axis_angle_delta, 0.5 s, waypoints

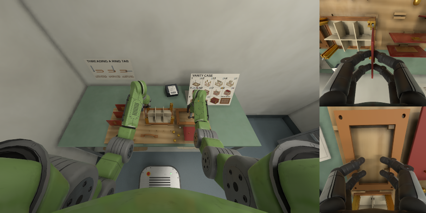R 565 -268 65, -1 0 -100, -100 0 1, 34, tips 18 -25 146, 18 25 147, -18 25 146, -18 -25 146. L 565 111 212, 25 -1 -97, 1 100 -1, 0, tips 19 6 146, 18 -8 146, -18 -8 146, -18 7 145. Base. Head 0 56. Camera 105 -1 873, 56 0 -83, 0 -100 0

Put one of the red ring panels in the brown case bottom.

right thumb: 0.0 0.0 0.0; index: 0.0 0.1 0.0; middle: 0.0 0.0 0.0; ring: 0.0 0.0 0.0
left position: -0.1 0.0 -3.4; thumb: 0.0 -2.6 -1.7; index: 0.0 3.7 -2.6; middle: 0.0 3.6 -2.5; ring: 0.0 -3.4 -2.3
base: 0.0 0.0 0.0
head: 0.2 0.0
